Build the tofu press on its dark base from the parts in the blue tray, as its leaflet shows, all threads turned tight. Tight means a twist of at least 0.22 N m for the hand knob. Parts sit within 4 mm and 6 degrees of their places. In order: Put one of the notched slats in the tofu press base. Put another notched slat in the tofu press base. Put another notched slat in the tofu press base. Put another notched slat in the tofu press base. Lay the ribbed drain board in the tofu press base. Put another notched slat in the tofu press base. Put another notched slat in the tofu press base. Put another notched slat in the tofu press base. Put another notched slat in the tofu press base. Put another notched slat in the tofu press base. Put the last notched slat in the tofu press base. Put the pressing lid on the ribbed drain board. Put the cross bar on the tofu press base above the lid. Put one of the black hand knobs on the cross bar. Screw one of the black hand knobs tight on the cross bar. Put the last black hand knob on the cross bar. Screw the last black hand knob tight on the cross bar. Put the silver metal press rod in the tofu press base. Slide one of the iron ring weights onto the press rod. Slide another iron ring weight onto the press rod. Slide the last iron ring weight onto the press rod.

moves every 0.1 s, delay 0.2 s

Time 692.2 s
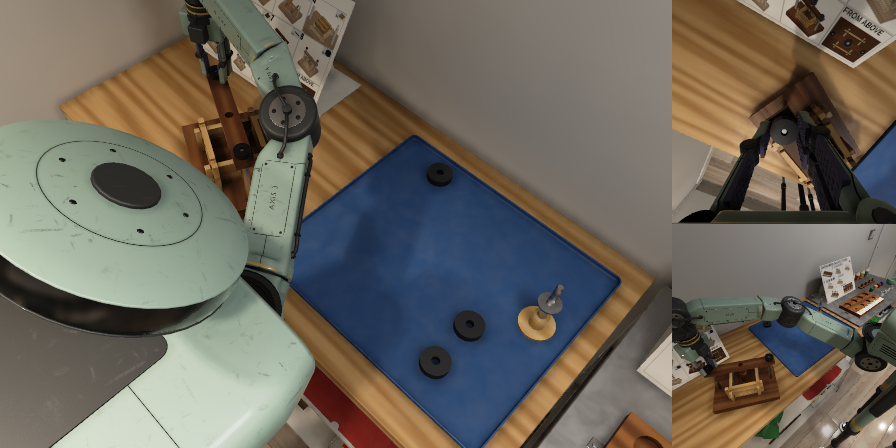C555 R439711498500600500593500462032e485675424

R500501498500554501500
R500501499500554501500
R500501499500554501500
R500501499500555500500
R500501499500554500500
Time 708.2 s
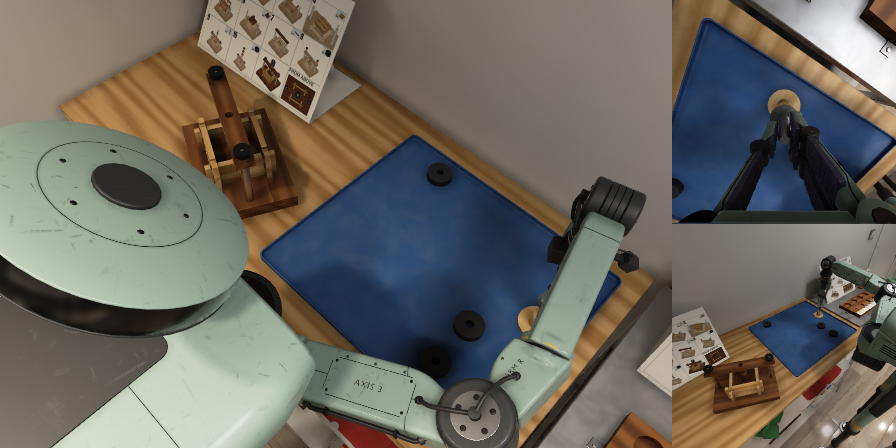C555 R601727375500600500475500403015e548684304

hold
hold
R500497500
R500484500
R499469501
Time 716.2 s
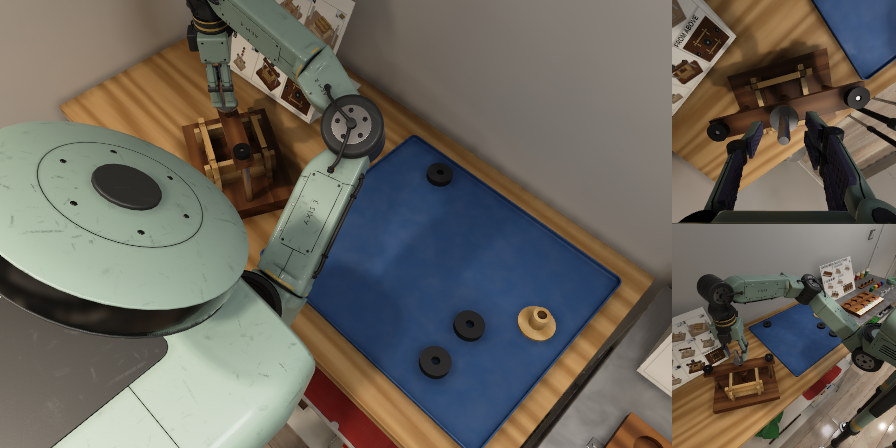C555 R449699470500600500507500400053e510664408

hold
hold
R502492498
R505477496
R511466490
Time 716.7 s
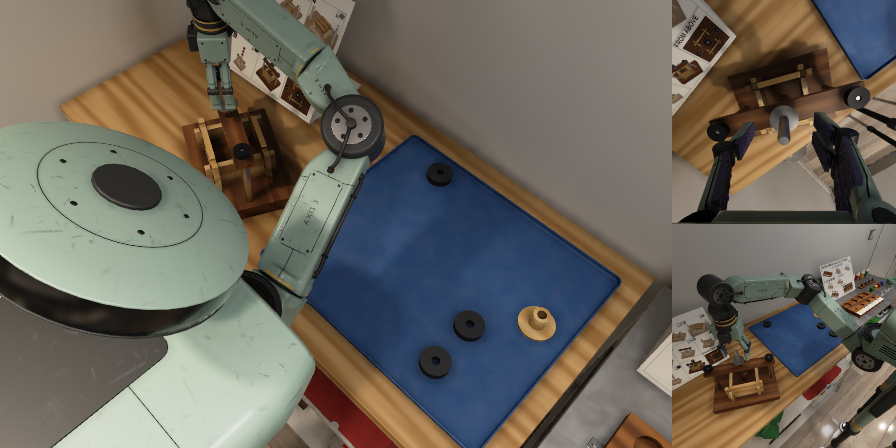C555 R449698470500600500507500400073e510664408

R520464482
R529476473e523492478
R536493467e535500473
R538508464499500500500e541507469
R538517464
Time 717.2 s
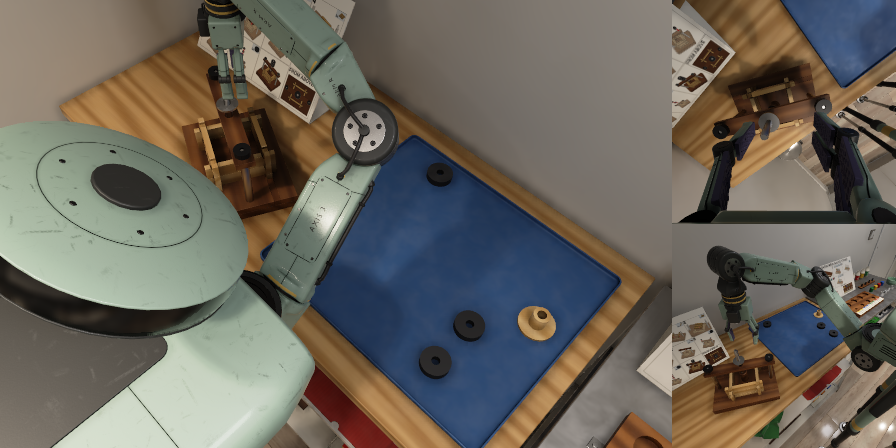C555 R459684461499600501507501400073e514658401

R537522464
R536524464499499500500
R536524462e536520463
R536523463e533522463
R536523463e530524461
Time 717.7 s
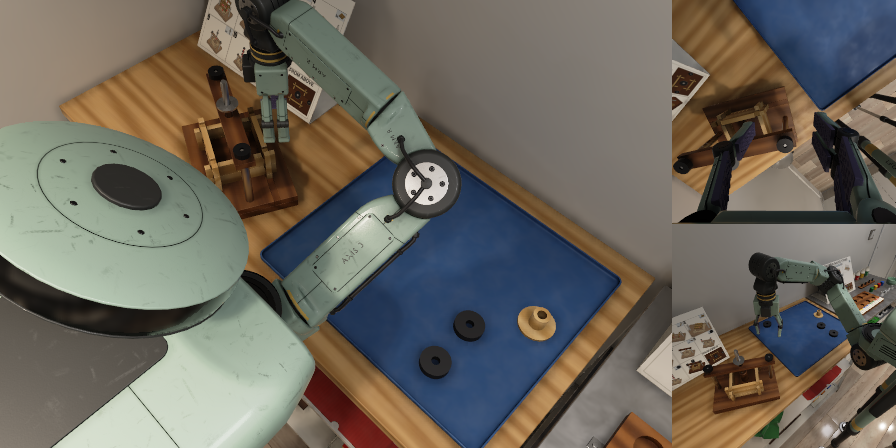C555 R478694442499600501508501400073e536663382

R535523463e526521456
R535524462e520511446
R535524461e516511443
R534523461e511511442
R534523461499499500500e507511440
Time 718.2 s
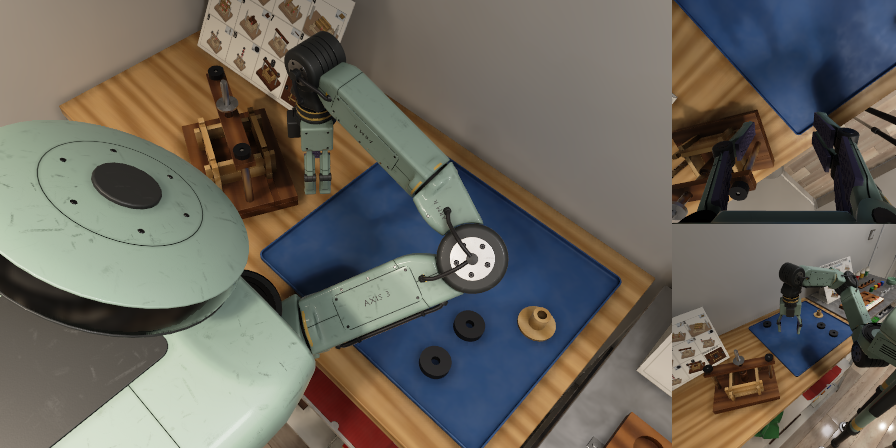C555 R497706422499600501508501400073e551673359

R533522461e501507438
R533522461e495506437
R533522460e488503434
R533522459e485509438
R532521459499500499500e480506440
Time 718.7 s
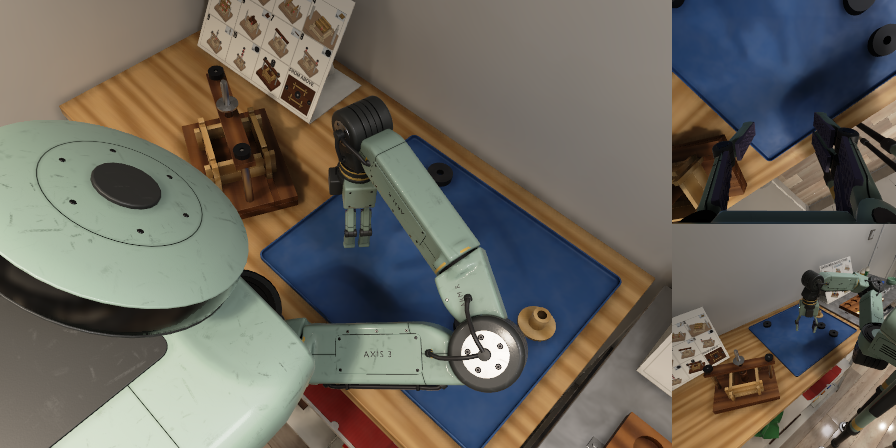C555 R514718402499600501509501400073e553679326

R533522459e478511442
R532521460e472505446
R531522459e472511451
R531521459e472516455
R531521458e467509458
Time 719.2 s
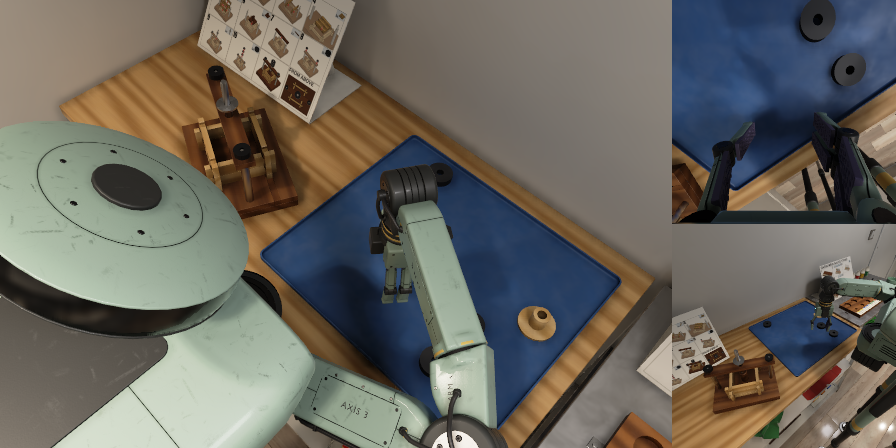C555 R531729381500600500509500400073e543684295

R530521459e467508463
R529520460
R525520466499499500500
R519520474
R511515485
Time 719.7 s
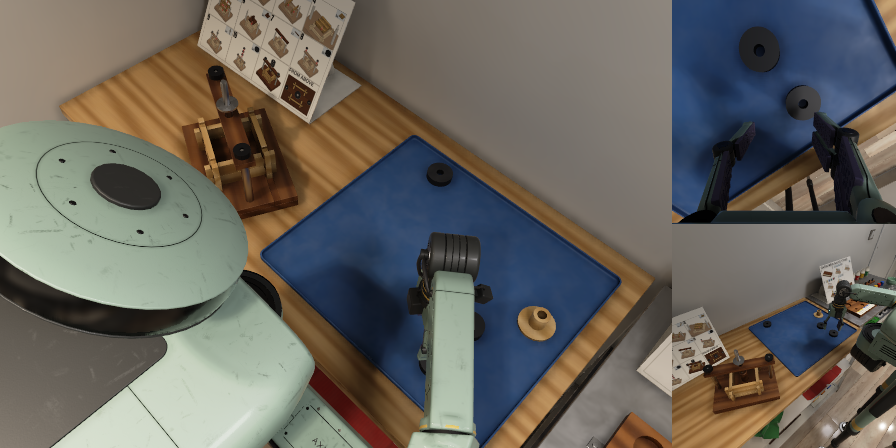C555 R547740360499600500509501400073e527691274

R505507494
hold
R500500500
hold
R500503501
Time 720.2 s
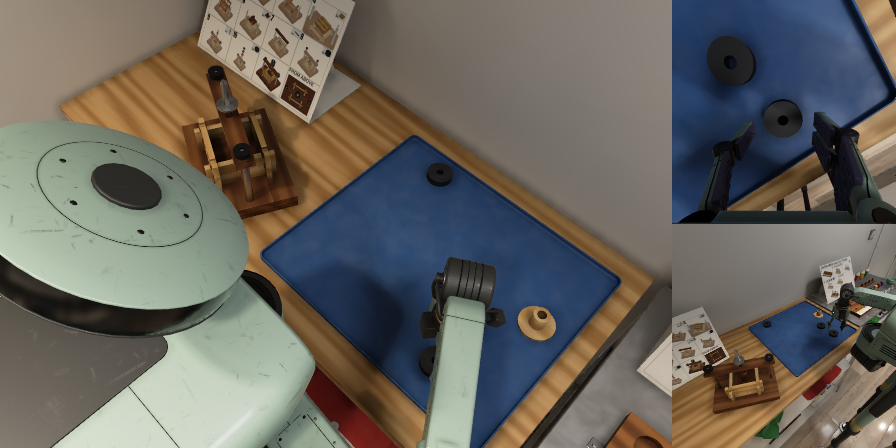C555 R551745354499600500510500400073e522696269

R500508501501500499500
R500514501
R500517500
R500516500
R499514500
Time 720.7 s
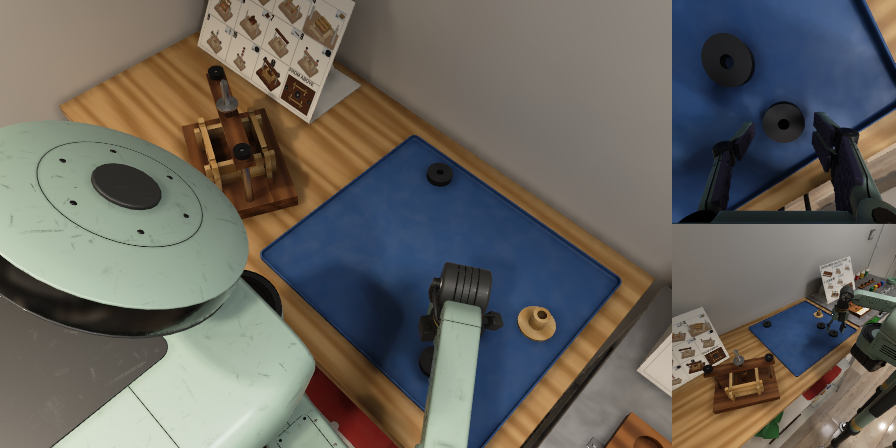C555 R551749354500600500510500400073e522698269

R499508501
R500504500
hold
hold
hold
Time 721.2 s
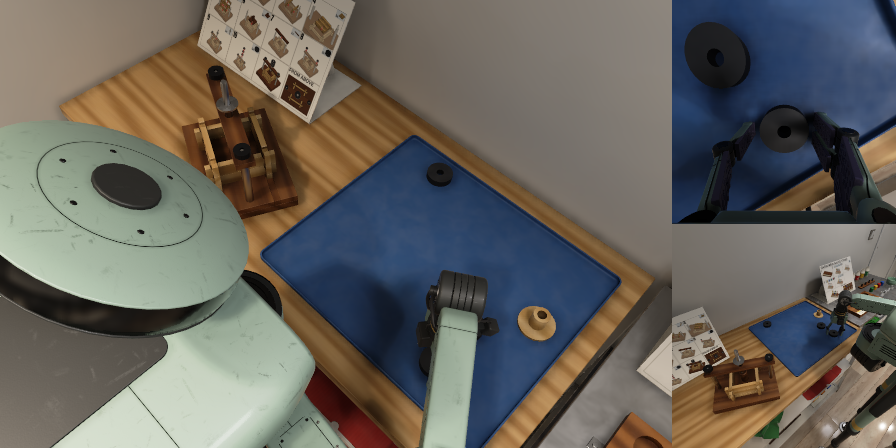C555 R550754354500600500510500400073e522700268

R500499500500500500471
hold
hold
hold
hold
hold
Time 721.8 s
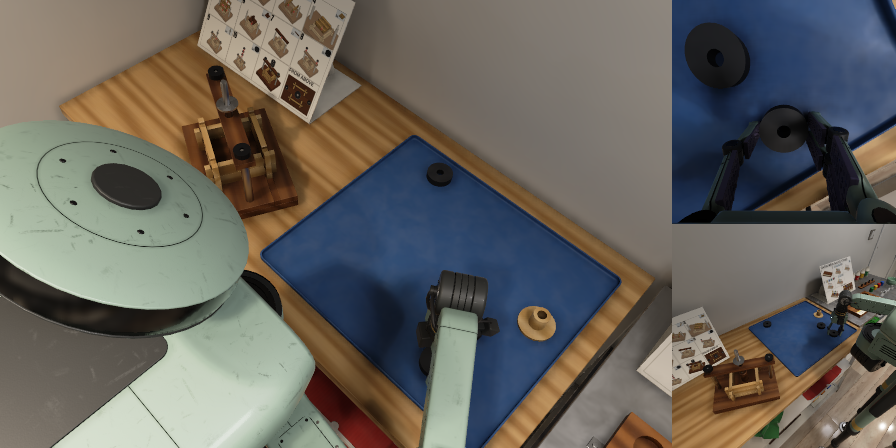C555 R550754354500600500510500400056e522700268

hold
hold
R500492501
R499476502
R495464508
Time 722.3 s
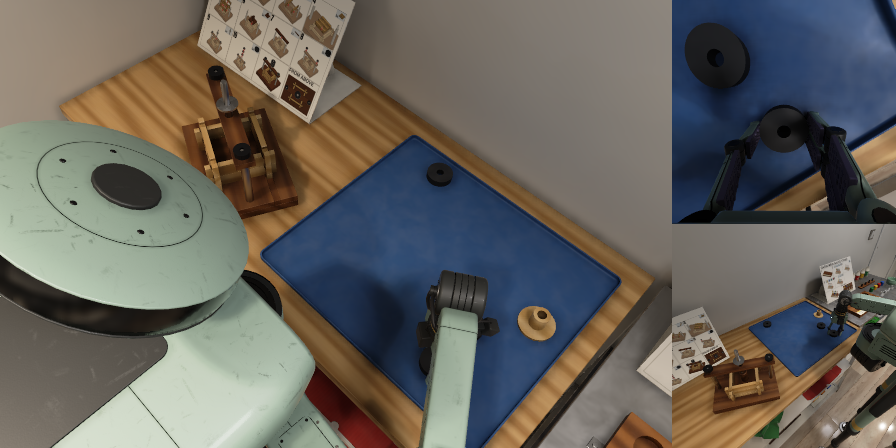C555 R550754354500600500510500400056e522700268

R487462519
R478467530
R473474537
R470477541500501500500e527476534
R468477543e527475539
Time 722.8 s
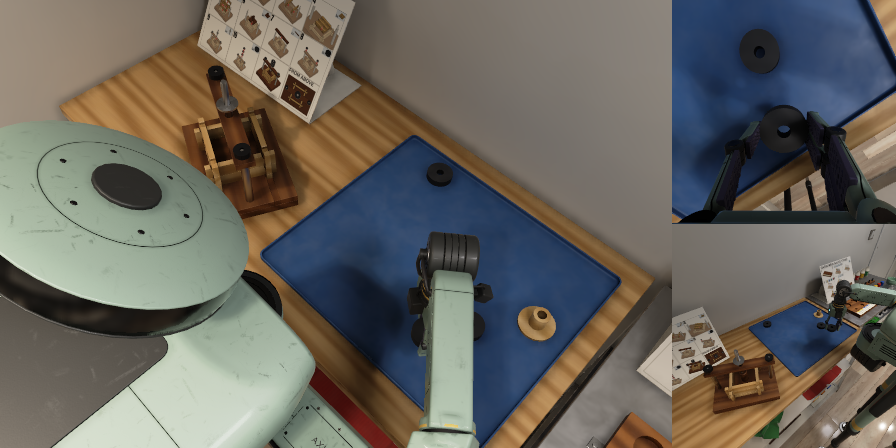C555 R545739362501600500510500400056e526690274

R468478543e523472542
R469478542
R469478541e517473546
R468477542e522485551
R467477542e521489556
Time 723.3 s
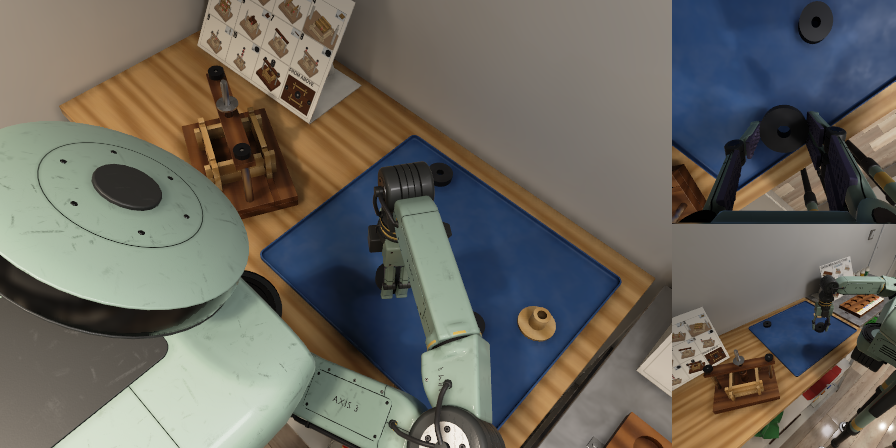C555 R528726385501600499509499400056e539675294

R467477541e520494559
R466477541e514491559
R466477541e510494562
R466477541e503491561
R467477539501501501500e500495560
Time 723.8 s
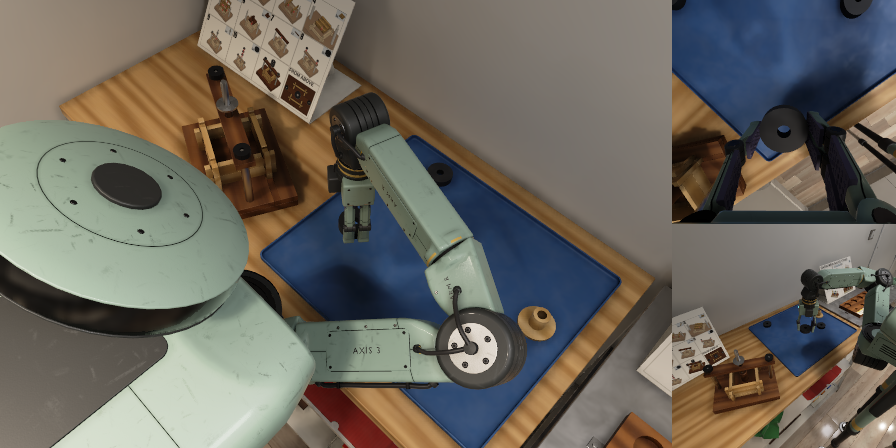C555 R510714407501600499509499400056e548668323

R466477538e494492559
R465477538e491496561
R465477538e484492557
R464476539e480494557
R465476538e476494554
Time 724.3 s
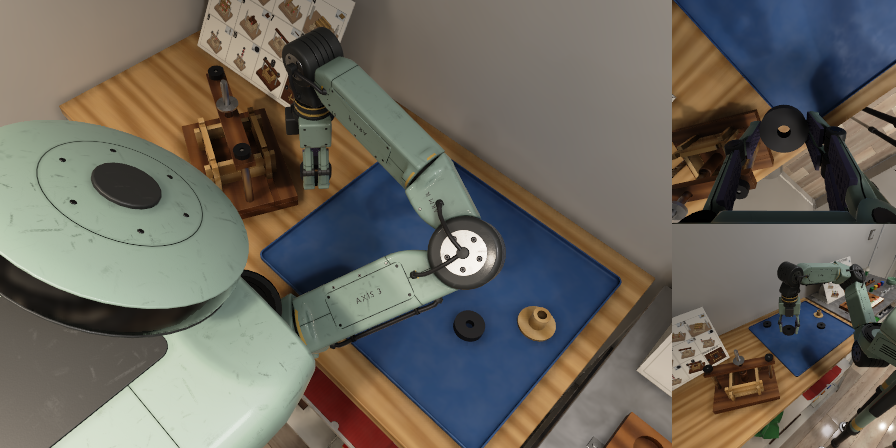C555 R492702427500600500508500400056e547665355

R465477537e472490548
R464477536e467485541
R464476536501501500500e464491543
R463476537e462498546
R463480537e459496541
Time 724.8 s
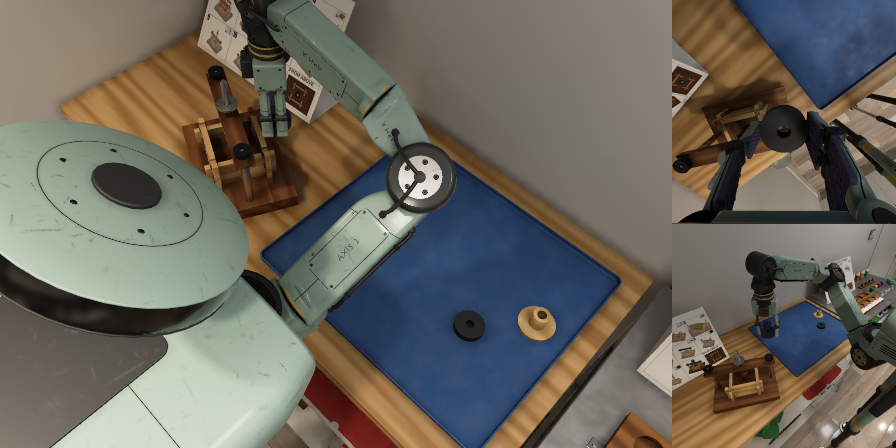C555 R474690447500600499508499400056e533660382

R462485537e456493535
R462492536e456496531
R468502531
R477513522
R488514513
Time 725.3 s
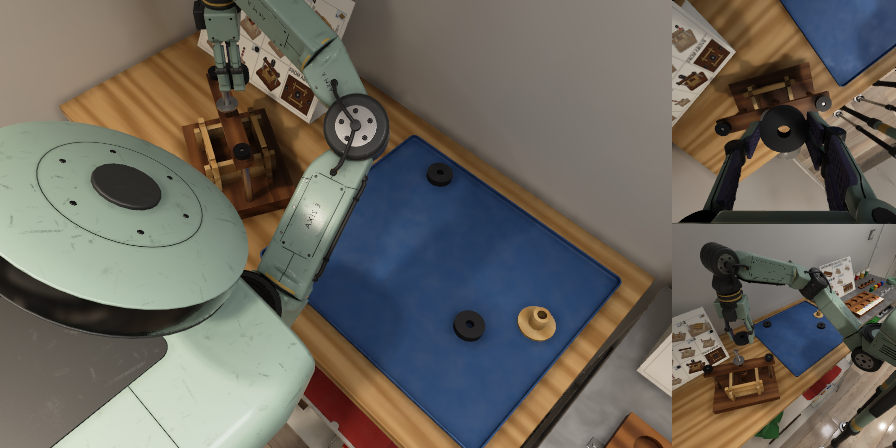C555 R454683466500600499507499400056e511658403

R495508505
R500501501
hold
hold
hold
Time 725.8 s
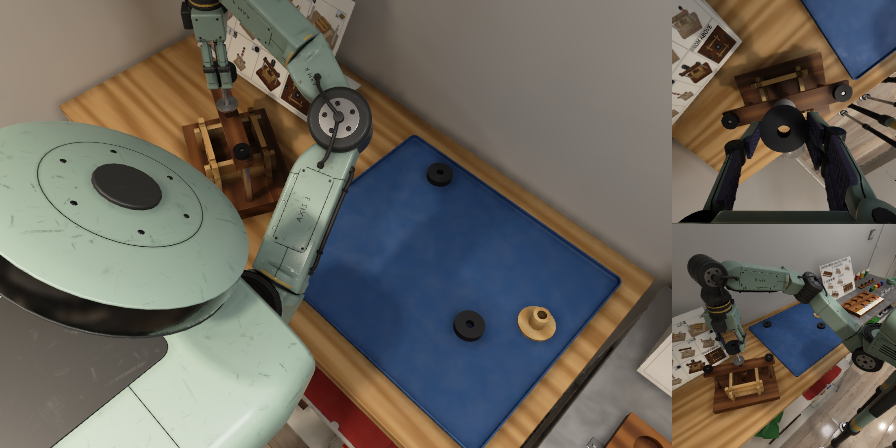C555 R449687470500600500507500400056e505660408

R500501500500500499500
R500503499501500498500
R500505499
R501505500
R501507500
R500509500
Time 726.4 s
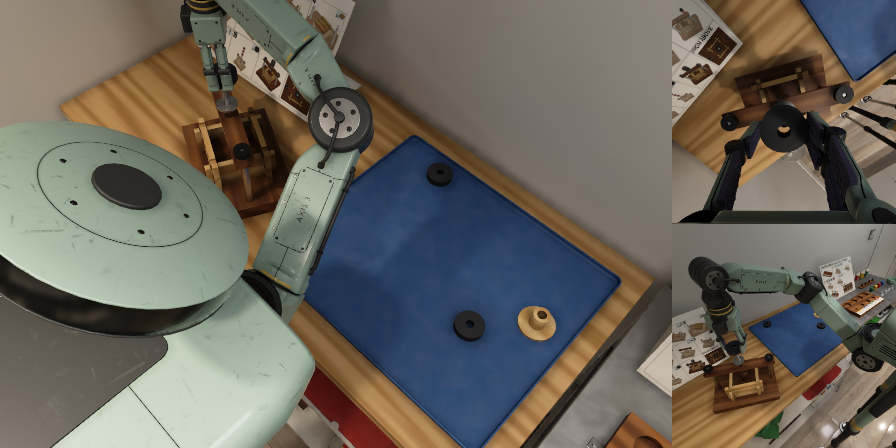C555 R449688470502600501507501400056e506660408

R499512500
R500515500
R500518500
R500519500
R500518500
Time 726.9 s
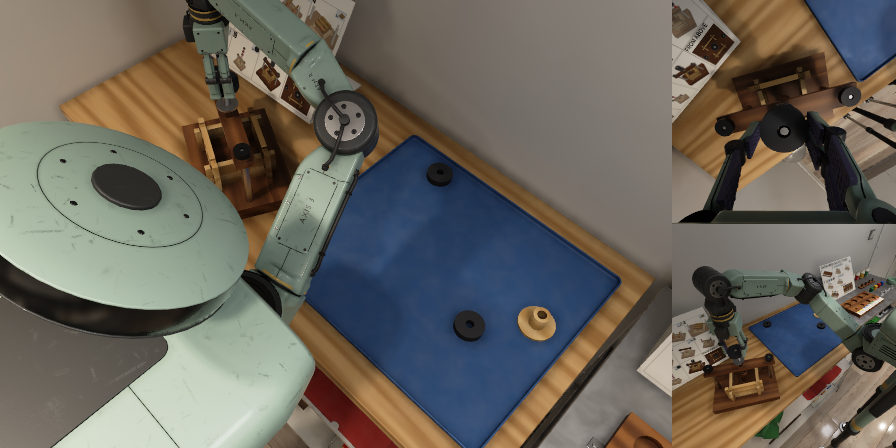C555 R449694470502600501507501400056e508662408

R500516500
R500511499
R500506499
R500502500
hold
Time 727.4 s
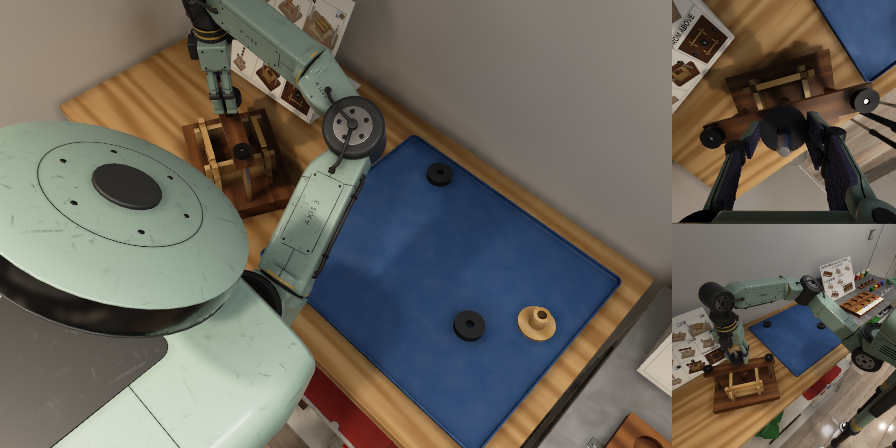C555 R449703470502600501507501400056e511665409

hold
hold
R500500500500500500517
hold
hold
hold
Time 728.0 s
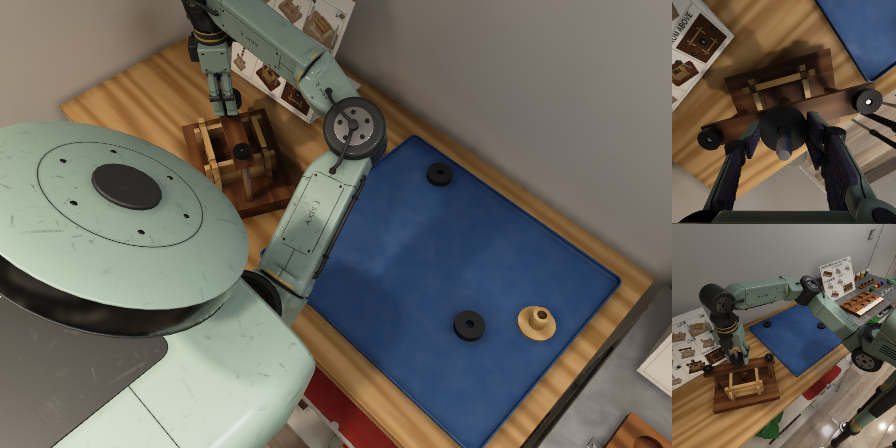C555 R449704470502600501507501400057e511666409

hold
hold
R501492500
R502478499
R509470499
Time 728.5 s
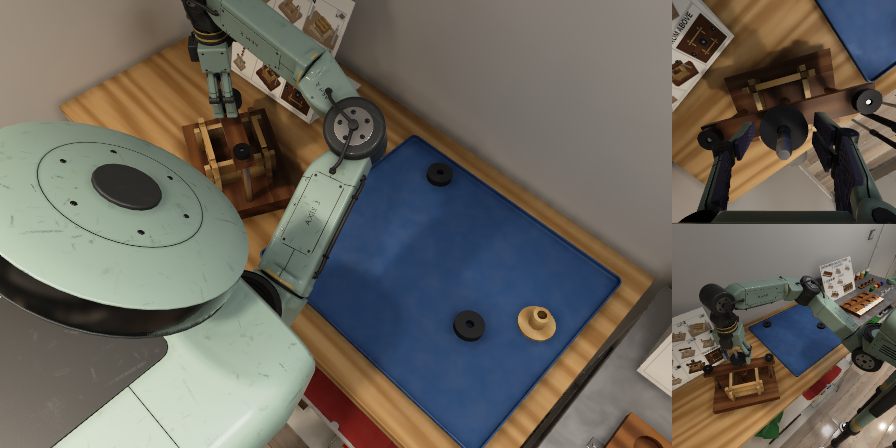C555 R449704470502600501507501400073e511666409

R520473499
R535485499
R547496499e526505485
R552507498
R553516498
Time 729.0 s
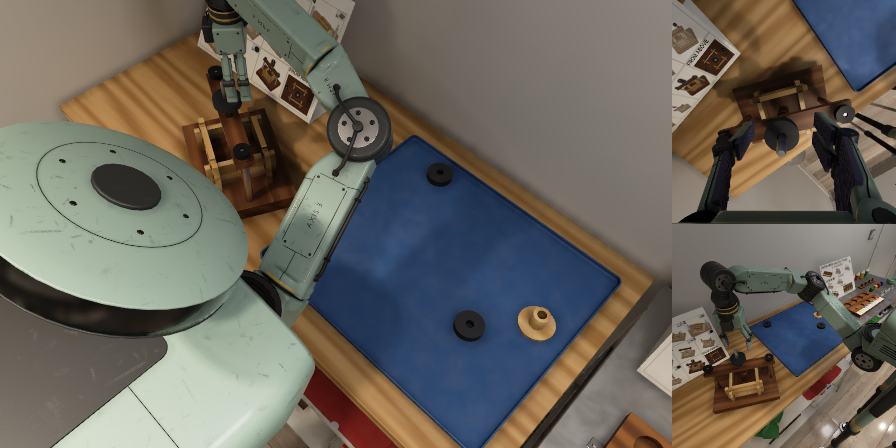C555 R459693470502600501507501400073e513661405

R551522498
R549524499
R549525499499499500500
R550526498
R550526498
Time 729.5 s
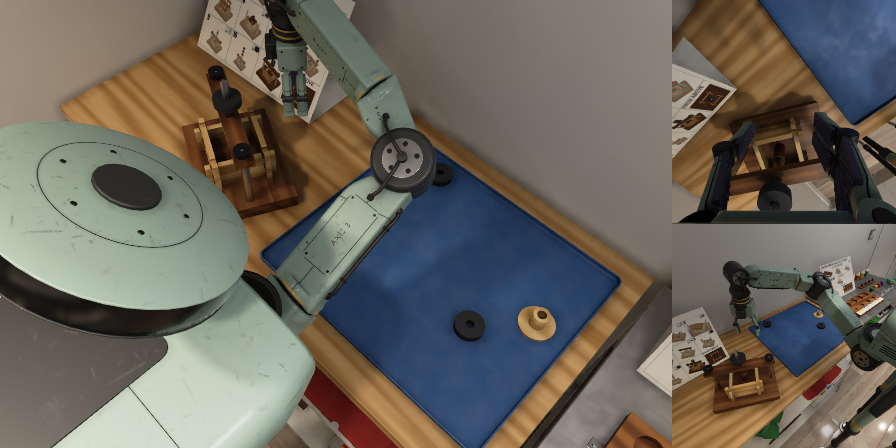C555 R486702469501600501507501400073e529668395

R548525498500500500500
R549525499
R549525499
R549525498
R548525498
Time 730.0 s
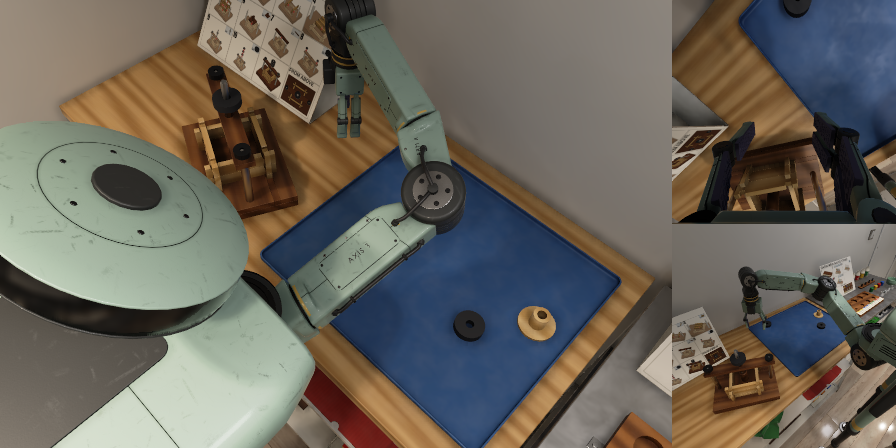C555 R512716468501600500508500400073e540676386

R550526498500499500500e513519488
R549525499e511519490
R548525498
R549525498
R547525498
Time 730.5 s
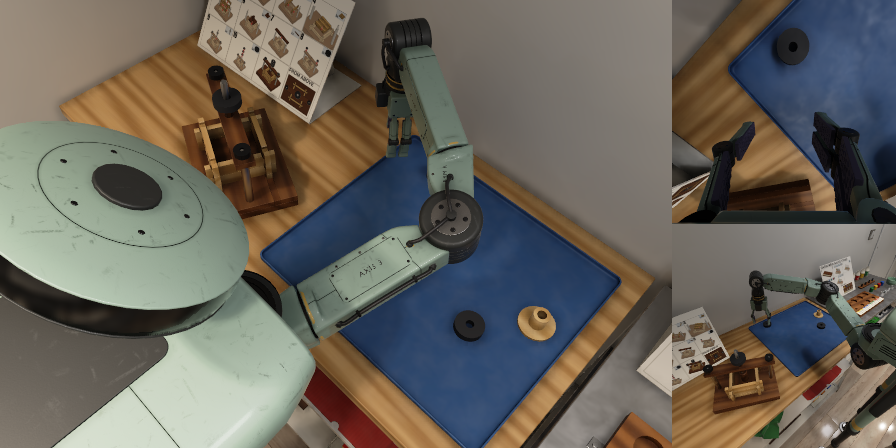C555 R537729467500600500509500400073e547685380

R546525499
R540524499
R530522499
R517515500
R507507500
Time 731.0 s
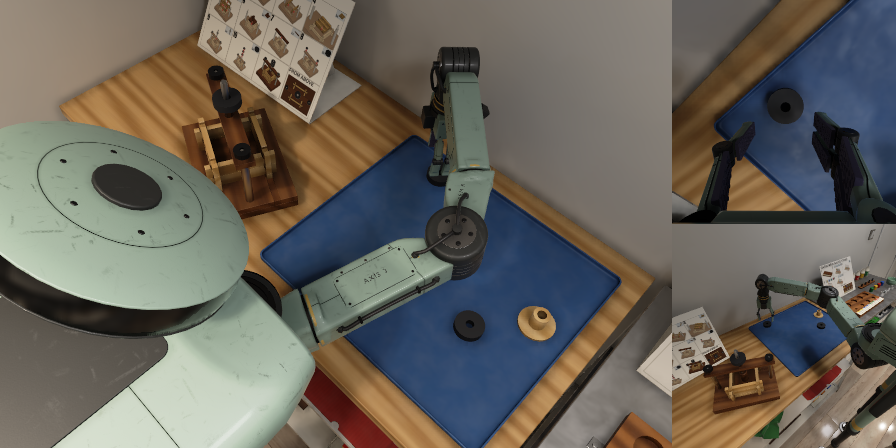C555 R560742466500600500509500400073e550693377

R501501500
hold
hold
R499505500499499500500
R498512500
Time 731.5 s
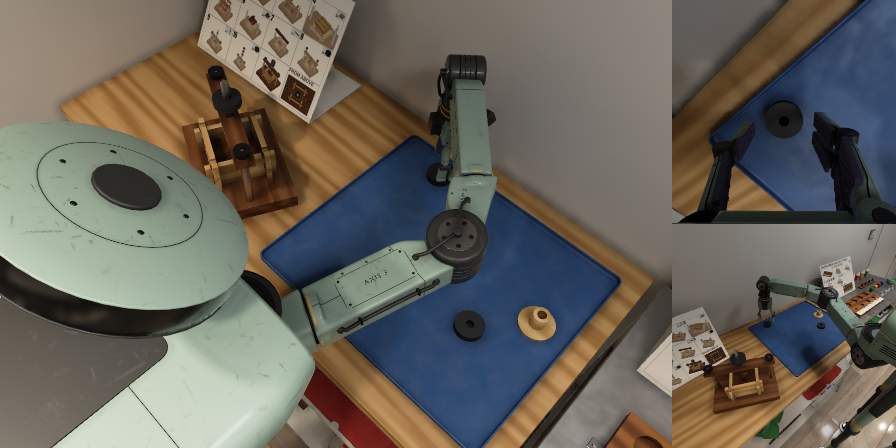C555 R563745466500600500509500400073e551695377

R499518500
R500519500
R500516500
R500511500
R500505500
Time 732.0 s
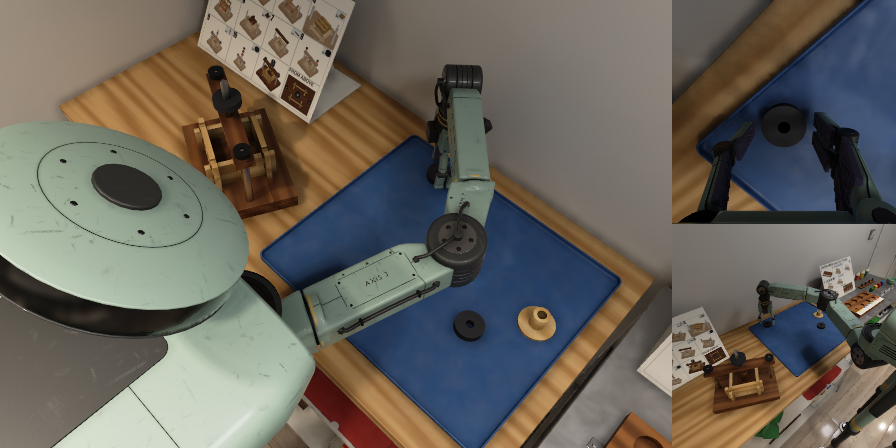C555 R563752466500600499510499401073e551698377

R500502500
hold
hold
R500500500500500500470
hold
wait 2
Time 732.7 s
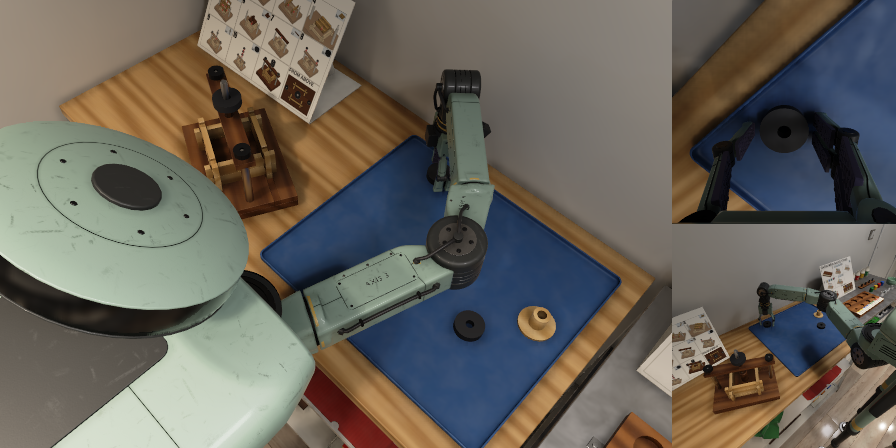C555 R563755466500600499510499401072e551699377

hold
hold
hold
hold
R499491500
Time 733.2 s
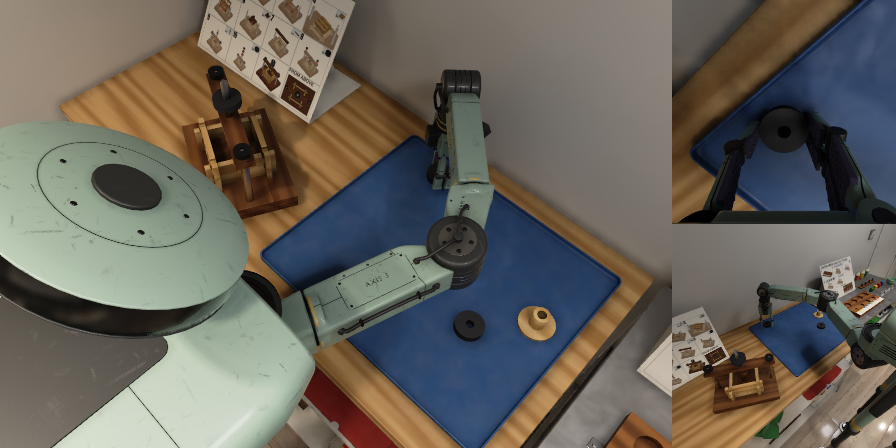C555 R563754466500600499510499401057e551699377

R498476500
R490462500
R477457501
R464461502500500500500
R456465502
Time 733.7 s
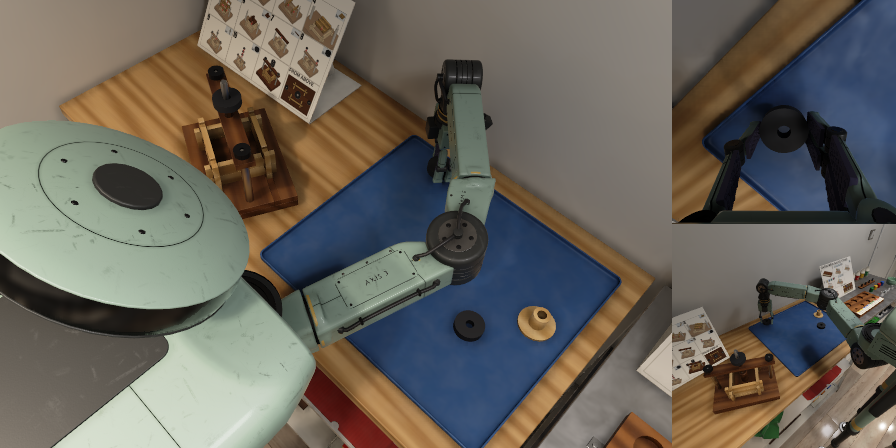C555 R562746466500600499510499400057e551695377

R453469501500501501500
R452470501500501501500
R451470502
R451470502e490486512
R452471502
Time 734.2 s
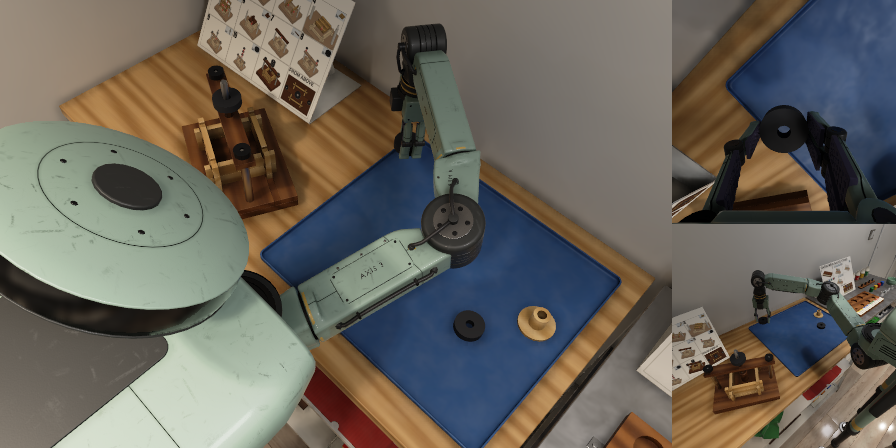C555 R540729467500600500509500400057e548685378

R451470502
R452470502500501500500
R451470502
R451470502
R452470502
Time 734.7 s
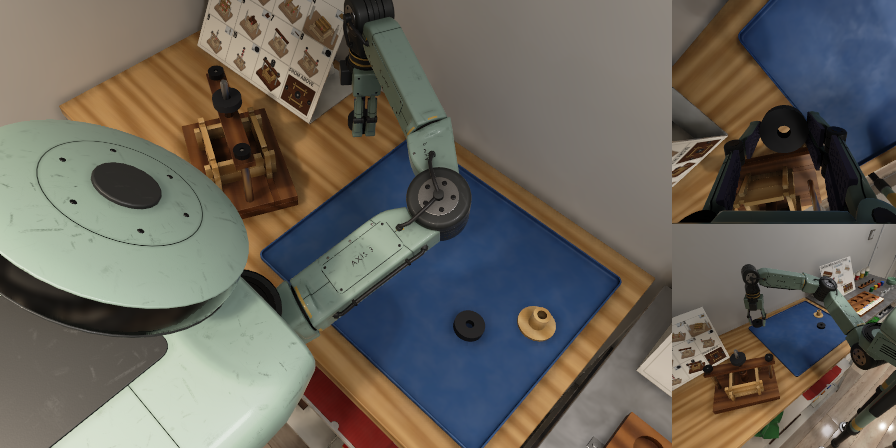C555 R514713468500600500509500400057e541677385

R452470501
R452470501
R451470502
R451470502500501501500
R451471502
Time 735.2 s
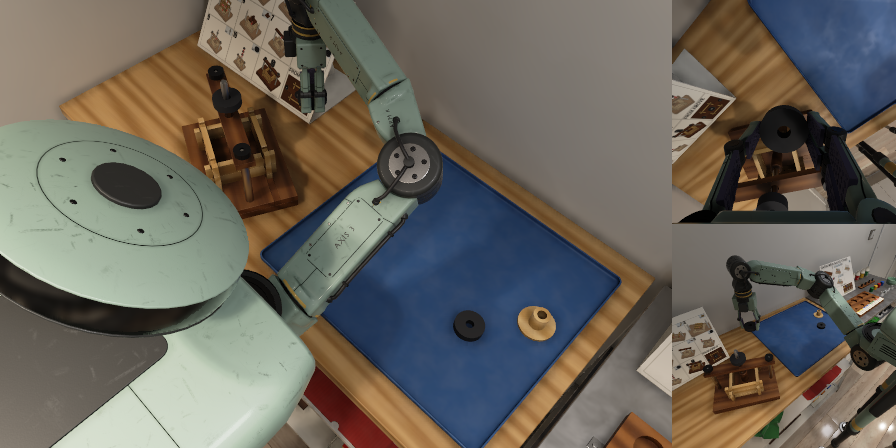C555 R489698469501600500508500400057e530667394

R451472502
R450477502e465490518
R450487502
R455498501
R467510501
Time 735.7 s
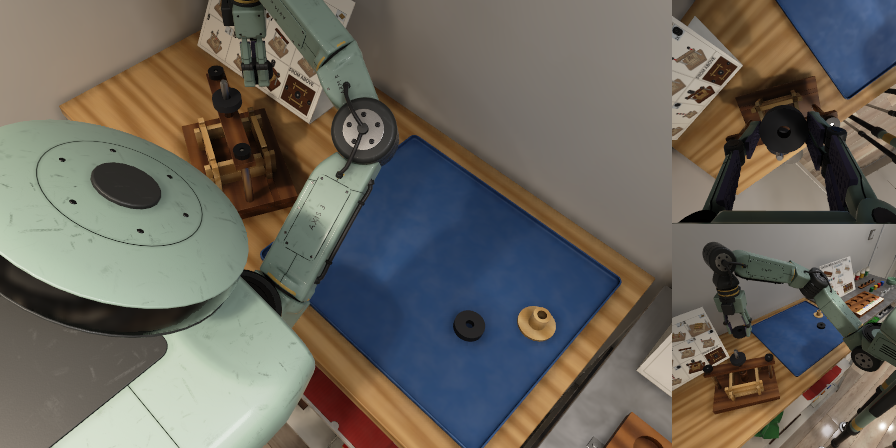C555 R463684470500600499507499400057e513659403

R482513500
R494508500
hold
hold
hold
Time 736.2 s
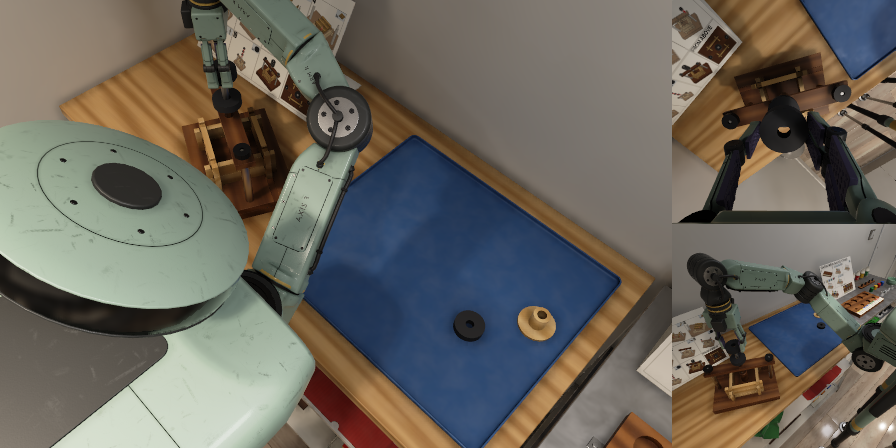C555 R449687470500600500507500400057e505659408

R501501500
R501504500
R500506500
R500506500
R500507500
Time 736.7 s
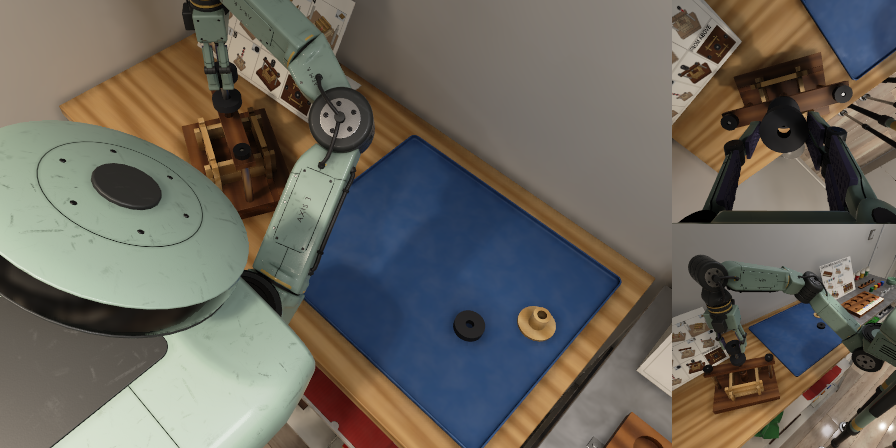C555 R449688470500600500507500400057e506659408

R500509500
R500512500
R500515500
R500517500
R500517500
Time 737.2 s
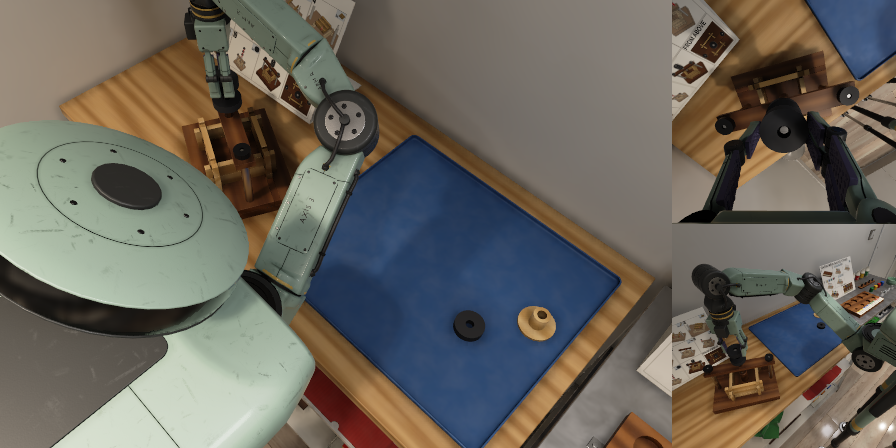C555 R449693470500600500507500400057e508661408

R500512500
R500507500
R500502499
hold
hold
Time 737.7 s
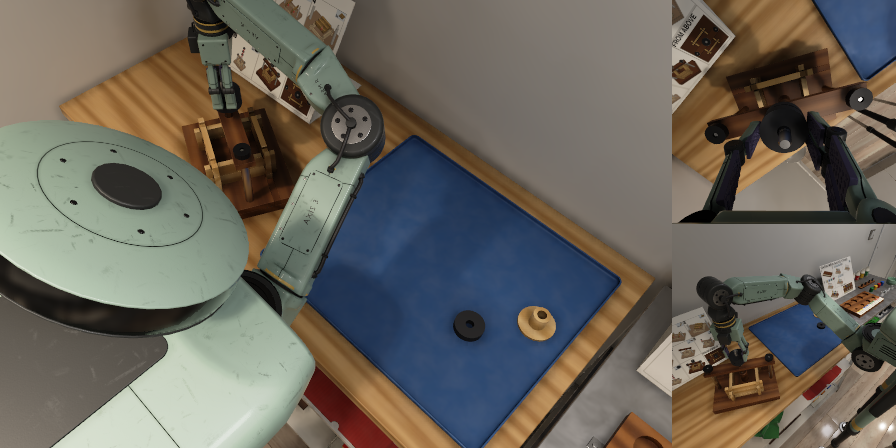C555 R449700470500600500507500400057e510664408

R500499500
R500500500500500500516
hold
hold
hold
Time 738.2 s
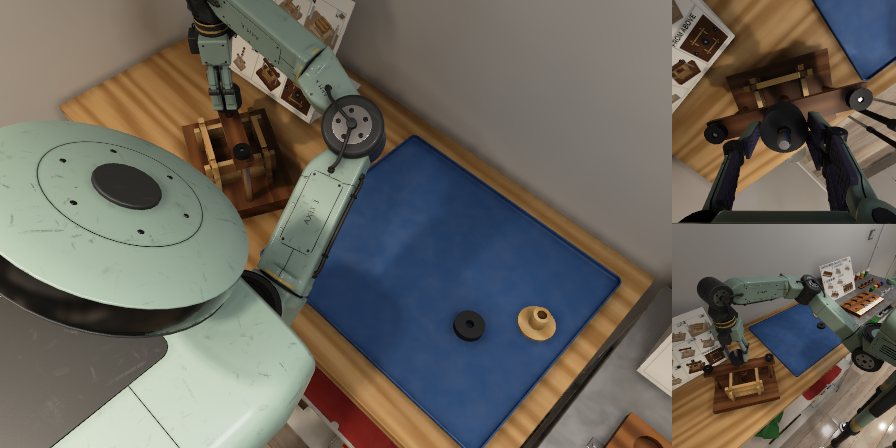C555 R449700470500600500507500400061e510664408

R500497500
R501483499
R503469497
R512462490
R523465481
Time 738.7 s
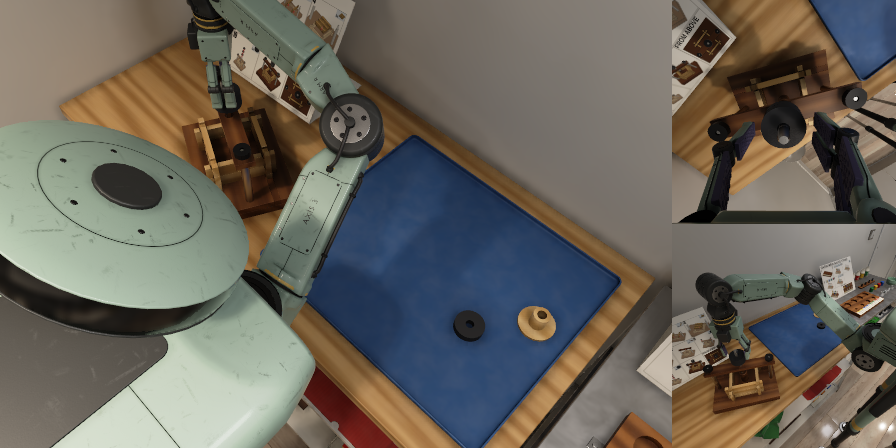C555 R449696470500600500507500400073e510663408

R535478472e528493475
R541494467e539501470
R543509466e544508467
R542518467e542512466
R541522467e540515466
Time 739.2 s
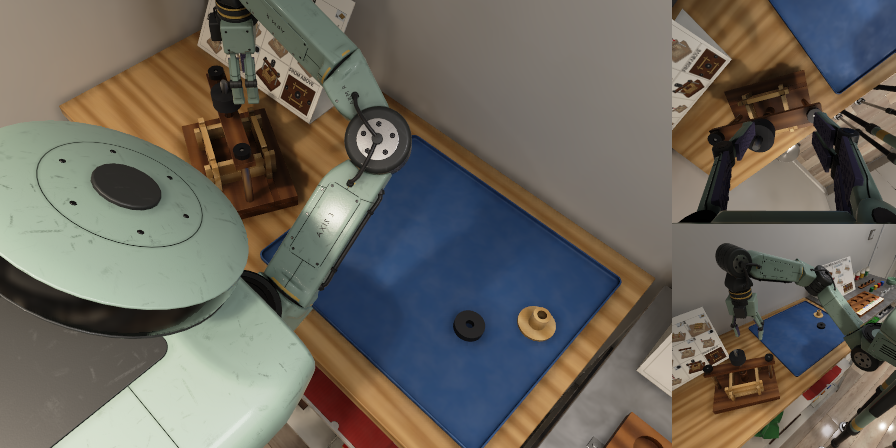C555 R464685457500600500507501400073e519658397

R540523467e538518465
R540524467e535520463
R540524467e532522461
R541524467e530523459
R541523467499499499500e526521457
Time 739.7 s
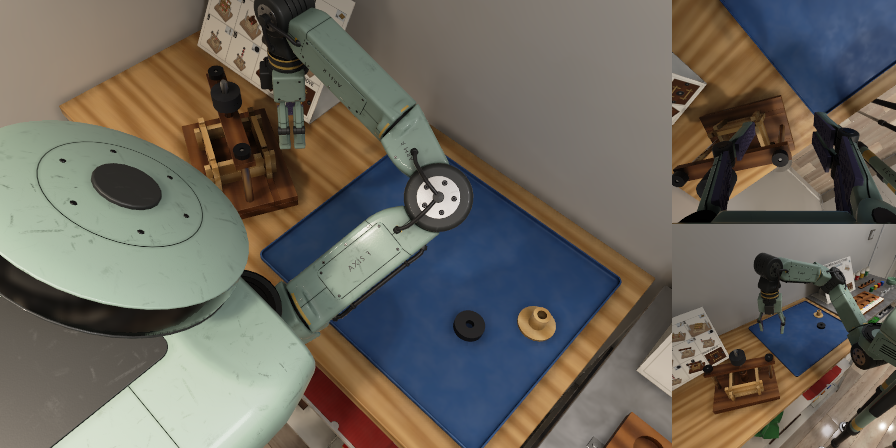C555 R485696440500600501507501400073e540666379

R541523467e520512448
R542524466e516509443
R541523466e510505441
R539522468e507509445
R540522467e503509444
